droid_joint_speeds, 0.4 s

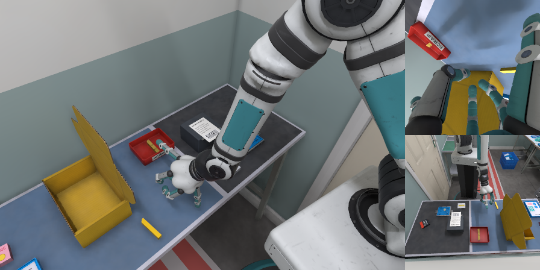R joints -34 32 136 1 -28 -74, 485 280 911, 55 35 -76, -34 92 18, 25, tips 0 -21 146, 113 -37 129, 12 17 146, -12 17 146, -113 -37 129. Torso joints 745. Base. Camera 50 453 1582, 58 -39 -71, -52 -85 3

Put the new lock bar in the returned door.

[-0.25, 0.11, -0.45, 0.19, 1.38, 0.01, 0.84, 0.000, 0.000, 0.000, 0.000, 0.000, 0.000, 0.000, 0.000, 0.000, 0.000, 0.000, 0.000, 0.000, 0.000, 0.000, 0.000, 0.000, 0.000, 0.000]
